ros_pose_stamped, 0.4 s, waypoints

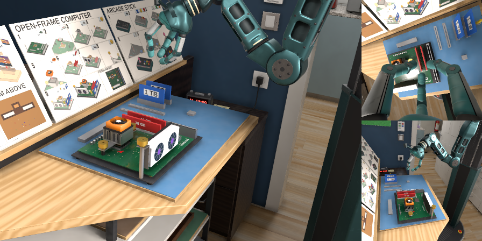R 463 -162 260, 38 -16 -91, -91 -26 -33, 26, tips 0 -21 153, 19 11 153, -18 11 152. Base. Camera 478 946 563, -8 -91 -41, -100 5 7
pose: {position: {x: 0.4633, y: -0.1624, z: 0.2595}, orientation: {x: -0.768, y: 0.606, z: -0.200, w: 0.056}}
gripper: {position: 0.0256}
thumb: {thumb_x: 0.0000, thumb_y: -0.0208, thumb_z: 0.1527}
index: {index_x: 0.0185, index_y: 0.0107, index_z: 0.1528}
middle: {middle_x: -0.0183, middle_y: 0.0105, middle_z: 0.1524}
base: {forward: 0.0000, left: 0.0000, turn_left: 0.000}

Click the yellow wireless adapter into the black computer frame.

pose: {position: {x: 0.4476, y: -0.3073, z: 0.2645}, orientation: {x: -0.744, y: 0.648, z: -0.165, w: 0.003}}
gripper: {position: 0.0261}
thumb: {thumb_x: 0.0000, thumb_y: -0.0208, thumb_z: 0.1526}
index: {index_x: 0.0188, index_y: 0.0109, index_z: 0.1530}
middle: {middle_x: -0.0185, middle_y: 0.0106, middle_z: 0.1527}
